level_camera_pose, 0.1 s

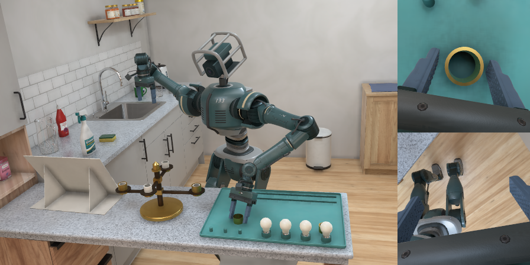R -311 483 2051, 0 100 0, -69 0 72, 110. L 89 899 1514, -31 88 -36, -77 -1 64, 61. Base. Camera 920, -3 32 95, 100 9 0
R422621763500600500431500572110 L522725629469588464423499564061 B500500500

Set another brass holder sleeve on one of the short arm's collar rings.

L522725629469588464423500564032
